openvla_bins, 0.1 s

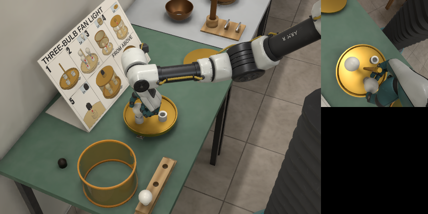R -67 4 1358, -45 49 75, 87 42 25, 35, tips 15 19 124, 24 70 125, 7 69 126, -10 40 66, -21 39 60. Base. Camera 1115, -1 -66 -75

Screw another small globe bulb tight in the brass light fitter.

128 128 128 128 153 156 47 129 133 126 128 125 127 128 125 127 128 128 128 128 128 128 128 128 128
